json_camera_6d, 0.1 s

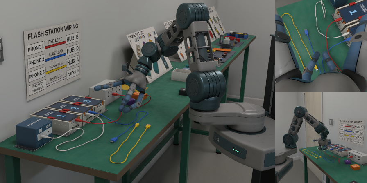R -63 64 1683, -46 87 -18, -11 15 98, 125, tips 0 -126 136, 128 0 134, 0 18 158, -18 0 157. Base. Camera 645, 3 -96 -29
{"arm": {"position": [-0.063, 0.064, 1.683], "rotation": [-0.881, -0.472, -0.029, -0.112, 0.149, 0.982], "gripper": 0.125, "thumb": [0.000, -0.126, 0.136], "index": [0.128, 0.000, 0.134], "middle": [0.000, 0.018, 0.158], "ring": [-0.018, 0.000, 0.157]}, "base": [0.000, 0.000, 0.000]}

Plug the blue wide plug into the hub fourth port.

{"arm": {"position": [-0.066, 0.083, 1.646], "rotation": [-0.883, -0.439, -0.168, -0.264, 0.167, 0.950], "gripper": 0.125, "thumb": [0.000, -0.126, 0.135], "index": [0.128, 0.000, 0.134], "middle": [0.000, 0.018, 0.158], "ring": [-0.018, 0.000, 0.157]}, "base": [0.000, 0.000, 0.000]}
